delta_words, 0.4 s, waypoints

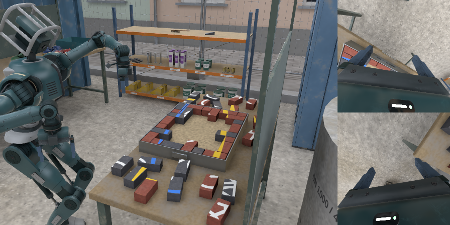R -450 648 1004, 0 100 0, 97 0 25, 110. L -250 556 1573, 0 100 0, 2 0 100, 110. Base. Camera 811, 0 41 91, 100 0 0

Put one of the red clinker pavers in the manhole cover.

R right 1 down 1 tipaway 0 L right 1 down 1 tipaway 0 B598452621
